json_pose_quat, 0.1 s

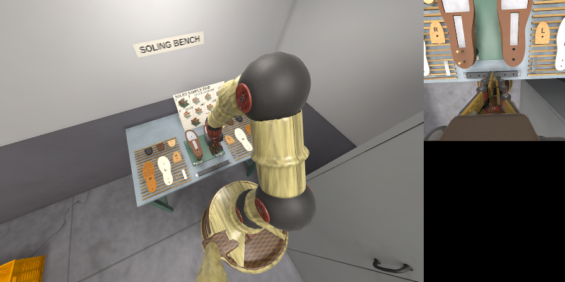R 408 -17 180, 1 0 -100, -1 -100 0, 4. Base. Camera 37 163 955, 48 -22 -85, -41 -91 0
{"arm": {"position": [0.408, -0.017, 0.180], "rotation": [0.002, -1.000, 0.003, -0.004], "gripper": 0.004}, "base": [0.000, 0.000, 0.000]}

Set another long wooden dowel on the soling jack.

{"arm": {"position": [0.438, -0.047, 0.201], "rotation": [-0.001, -1.000, 0.003, -0.002], "gripper": 0.000}}
